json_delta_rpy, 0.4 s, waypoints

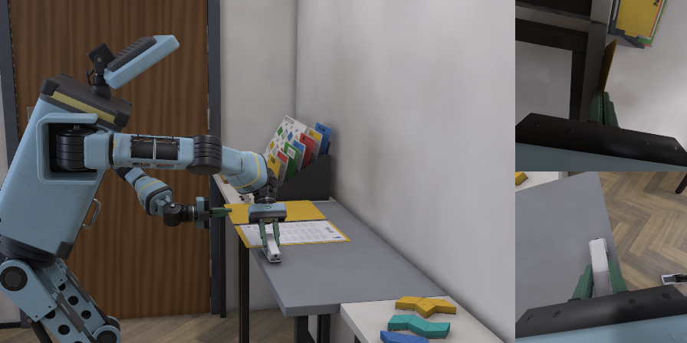R 595 -184 45, 1 -64 -76, -100 -2 1, 26. L 529 298 8, 100 2 -1, 1 -6 100, 1. Base. Camera 246 -1896 641, 17 96 -21, 98 -18 1

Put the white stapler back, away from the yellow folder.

{"right": {"position": {"x": 7.1, "y": 0.2, "z": 40.4}, "rotation": {"roll": 0.0, "pitch": 0.0, "yaw": -0.1}, "grip": 0.00}, "left": {"position": {"x": 3.3, "y": -14.1, "z": 55.7}, "rotation": {"roll": 22.4, "pitch": 0.9, "yaw": -0.2}, "grip": 0.03}, "base": {"forward": 0.0, "left": -0.1, "turn_left": 0.0}}
